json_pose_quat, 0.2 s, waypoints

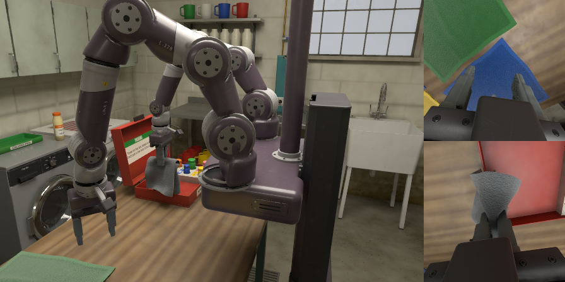R 448 -219 182, 0 -1 -100, 0 -100 1, 15. L 349 301 197, 10 -9 -99, -66 -75 1, 62. Base. Camera -116 814 623, 31 -91 -29, -94 -33 1
{"right": {"position": [0.448, -0.219, 0.182], "rotation": [0.007, 1.000, 0.002, 0.000], "gripper": 0.015}, "left": {"position": [0.349, 0.301, 0.197], "rotation": [0.027, 0.934, -0.351, 0.061], "gripper": 0.062}, "base": [0.000, 0.000, 0.000]}

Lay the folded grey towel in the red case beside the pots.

{"right": {"position": [0.449, -0.228, 0.158], "rotation": [0.004, 1.000, 0.002, 0.002], "gripper": 0.008}, "left": {"position": [0.349, 0.300, 0.197]}}
